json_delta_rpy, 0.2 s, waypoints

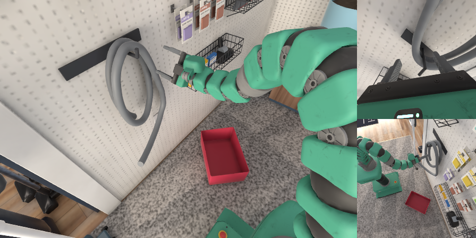R 694 -246 1059, 99 12 10, 1 59 -81, 82. Camera 230 135 1444, 46 -42 -78, -74 -67 -7

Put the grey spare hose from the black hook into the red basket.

{"arm": {"position": {"x": 13.5, "y": 0.9, "z": 1.7}}}
